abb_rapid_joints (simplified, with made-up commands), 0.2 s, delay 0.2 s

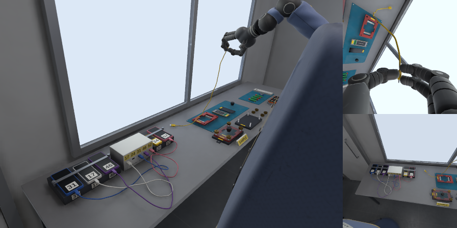R joints 137 99 -101 129 -81 -23 89, 625 -677 514, 79 -23 -57, 60 50 63, 0, tips 0 -13 159, 15 9 160, -15 11 161. Torso joints 746. Base. Camera 39 439 707, 59 -68 -44, -74 -67 4
MoveAbsJ [137.2,99.4,-101.5,128.8,-81.3,-22.6,88.8], v10, fine, tool0;
g_MoveTo 0.2;
Set_thumb [0.0,-12.7,158.6];
Set_index [15.2,8.6,159.9];
Set_middle [-15.2,11.5,160.9];
Set_torso [746.1];
Set_base [0.0,0.0,0.0];

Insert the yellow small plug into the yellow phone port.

MoveAbsJ [128.5,104.3,-89.1,138.5,-82.4,-13.9,89.6], v300, fine, tool0;
g_MoveTo 0.0;
Set_thumb [0.0,-9.3,156.9];
Set_index [15.2,7.4,159.1];
Set_middle [-15.2,7.0,158.6];
Set_torso [744.9];
Set_base [0.2,0.0,0.0];
